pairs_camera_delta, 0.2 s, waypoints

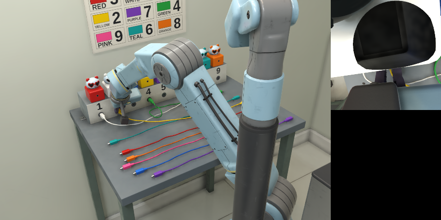R -175 -1 1218, -19 50 84, 88 -29 38, 11. Base. Camera 666, -5 -85 -52

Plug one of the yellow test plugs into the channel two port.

rotation rx=-0.1 ry=+0.1 rz=+0.0 grip=-11 | base forward=+0 left=+0 turn_left=+0.0
